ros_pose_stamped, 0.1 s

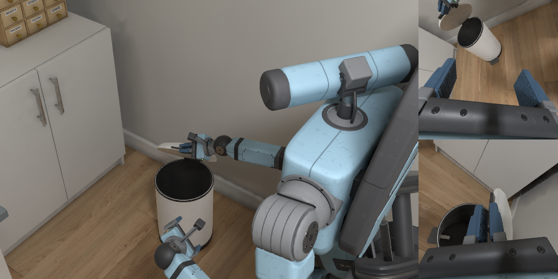R 725 -248 561, 89 22 -40, 43 -68 60, 9. L 433 128 629, 29 -82 -50, -77 12 -63, 94. Camera -223 951 1916, 43 -62 -65, -82 -58 1
right_pose: {position: {x: 0.7249, y: -0.2483, z: 0.5607}, orientation: {x: 0.743, y: 0.382, z: 0.535, w: 0.126}}
right_gripper: {position: 0.0089}
left_pose: {position: {x: 0.4331, y: 0.1282, z: 0.6293}, orientation: {x: 0.452, y: -0.739, z: 0.488, w: 0.105}}
left_gripper: {position: 0.0940}

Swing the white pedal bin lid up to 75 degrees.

right_pose: {position: {x: 0.7387, y: -0.2768, z: 0.5831}, orientation: {x: 0.771, y: 0.323, z: 0.539, w: 0.106}}
right_gripper: {position: 0.0071}
left_pose: {position: {x: 0.4331, y: 0.1282, z: 0.6291}, orientation: {x: 0.452, y: -0.739, z: 0.488, w: 0.105}}
